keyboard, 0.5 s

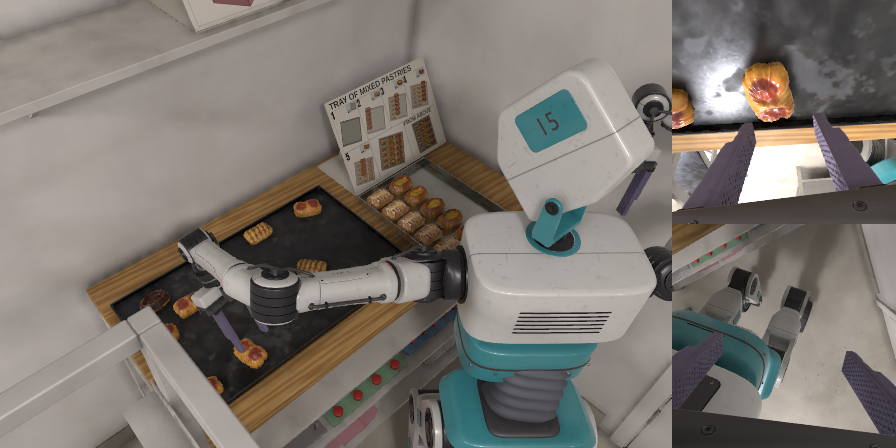R 585 868 896, -13 98 -15, 98 16 16, 128. L -193 1109 715, 41 85 -33, 65 -1 76, 62. Base. Camera 1183, 0 72 70, 100 0 0

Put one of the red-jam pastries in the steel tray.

L> a9 f9 s6 q2
